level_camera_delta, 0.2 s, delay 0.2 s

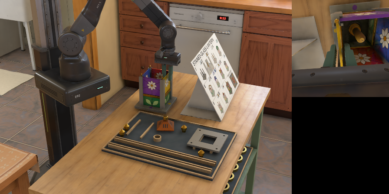R 87 811 1779, 0 100 -1, -92 0 38, 17. Base. Camera 958, -1 46 89, 100 1 0

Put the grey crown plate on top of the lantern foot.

R500485499499500500500 B500500500
